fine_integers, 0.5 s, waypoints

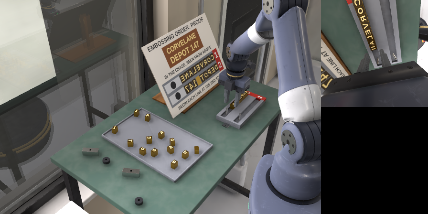R 297 -381 53, 0 0 -100, -93 37 0, 32. Base. Camera 212 780 874, 25 -76 -60, -95 -30 -2
29718,-38056,5332,17616,-26010,71,3229,0,0,0

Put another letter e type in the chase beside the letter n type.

37079,-25010,6428,16234,-26937,138,3229,-13,3,-1
